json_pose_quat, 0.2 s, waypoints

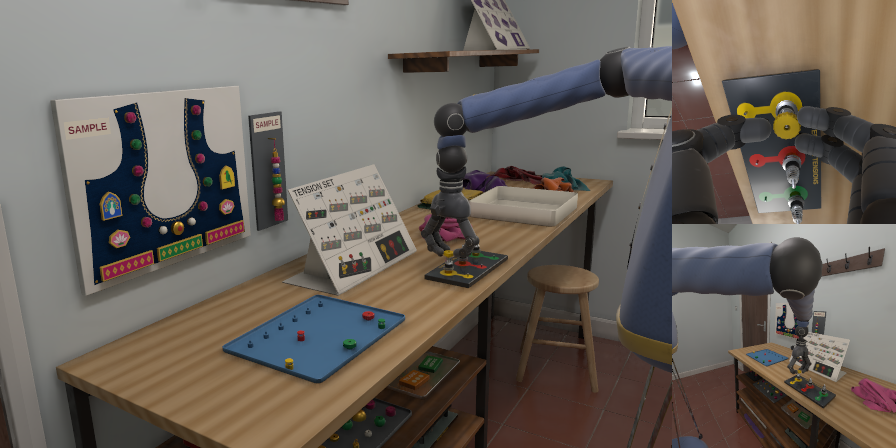R 723 -463 67, 0 0 -100, 99 -14 0, 24, tips 0 -24 157, 15 22 160, -15 23 160. Camera 3 915 581, 61 -75 -26, -78 -62 -4
{"arm": {"position": [0.723, -0.463, 0.067], "rotation": [0.001, 0.756, 0.654, 0.000], "gripper": 0.024, "thumb": [0.000, -0.024, 0.157], "index": [0.015, 0.022, 0.160], "middle": [-0.015, 0.023, 0.160]}}

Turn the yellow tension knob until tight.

{"arm": {"position": [0.723, -0.462, 0.066], "rotation": [0.001, 0.755, 0.656, 0.001], "gripper": 0.027, "thumb": [0.000, -0.025, 0.158], "index": [0.015, 0.025, 0.160], "middle": [-0.015, 0.024, 0.160]}}
